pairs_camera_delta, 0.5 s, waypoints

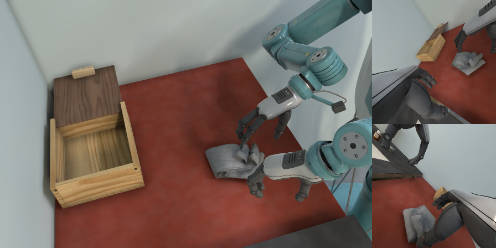R 184 31 870, -22 74 63, -92 6 -39, 84, tips 15 -3 125, 21 96 126, 4 96 126. L 186 135 702, 8 69 72, 95 15 -26, 60, tips 15 -9 124, 21 -84 125, 4 -84 125. Base. Camera 1575, -9 -69 -72

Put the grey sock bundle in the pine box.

R: position x=-16 y=-7 z=-11 rotation rx=+2.3 ry=-9.0 rz=-18.4 grip=+12 thumb thumb_x=+0 thumb_y=-10 thumb_z=-2 index index_x=+0 index_y=+11 index_z=-2 middle middle_x=+0 middle_y=+10 middle_z=-1 | L: position x=+0 y=+0 z=+0 grip=-1 thumb thumb_x=+0 thumb_y=+0 thumb_z=+0 index index_x=+0 index_y=+1 index_z=+0 middle middle_x=+0 middle_y=+0 middle_z=+0 | base forward=+0 left=+0 turn_left=+0.0
